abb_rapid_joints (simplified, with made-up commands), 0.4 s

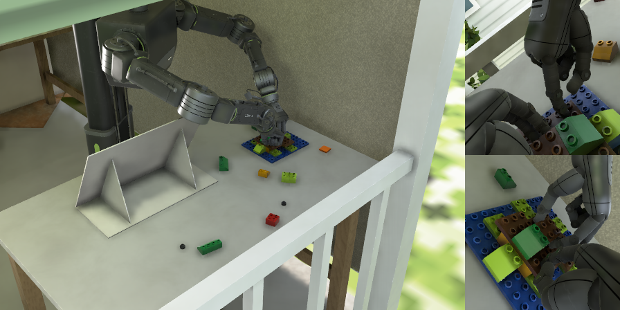R joints 80 26 -112 88 86 -33 -8, 494 -12 44, -4 -9 -100, 32 94 -10, 0, tips 28 65 79, 24 92 102, 5 34 54, -8 32 50, -18 31 46. L joints 62 44 -92 103 49 -41 41, 492 87 49, -9 -11 -99, -83 55 2, 25, tips 13 -20 104, 19 -58 105, 4 -58 105, -8 -34 49, -17 -33 44. Torso joints 763. Base. Camera 806 -1604 1077, -22 81 -55, 96 27 0
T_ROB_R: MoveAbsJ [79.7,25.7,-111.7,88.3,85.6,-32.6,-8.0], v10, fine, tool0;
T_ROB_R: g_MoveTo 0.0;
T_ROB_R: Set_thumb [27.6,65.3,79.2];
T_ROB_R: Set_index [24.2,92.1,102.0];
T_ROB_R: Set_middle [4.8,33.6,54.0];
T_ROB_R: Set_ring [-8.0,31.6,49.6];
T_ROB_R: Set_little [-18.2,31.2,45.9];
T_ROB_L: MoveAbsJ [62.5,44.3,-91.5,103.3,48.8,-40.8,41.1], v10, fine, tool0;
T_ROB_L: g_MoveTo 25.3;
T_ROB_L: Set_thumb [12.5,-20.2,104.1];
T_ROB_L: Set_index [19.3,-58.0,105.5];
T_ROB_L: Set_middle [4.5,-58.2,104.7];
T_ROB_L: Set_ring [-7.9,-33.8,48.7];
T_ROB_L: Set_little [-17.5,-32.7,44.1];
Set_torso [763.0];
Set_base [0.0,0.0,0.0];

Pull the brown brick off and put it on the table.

T_ROB_R: MoveAbsJ [79.6,24.2,-113.0,86.8,84.8,-34.5,-6.9], v20, fine, tool0;
T_ROB_R: Set_thumb [27.6,65.2,79.2];
T_ROB_R: Set_index [20.5,67.1,106.0];
T_ROB_R: Set_middle [4.8,33.6,53.9];
T_ROB_R: Set_ring [-7.9,31.6,50.3];
T_ROB_R: Set_little [-18.1,31.2,45.8];
T_ROB_L: MoveAbsJ [62.2,45.0,-90.7,104.6,47.4,-40.8,42.4], v20, fine, tool0;
T_ROB_L: g_MoveTo 10.7;
T_ROB_L: Set_thumb [17.6,-57.2,86.1];
T_ROB_L: Set_index [17.0,-35.2,97.2];
T_ROB_L: Set_middle [4.2,-39.5,96.6];
T_ROB_L: Set_ring [-8.5,-35.2,47.6];
T_ROB_L: Set_little [-17.5,-33.7,43.4];
Set_base [0.1,0.0,0.0];
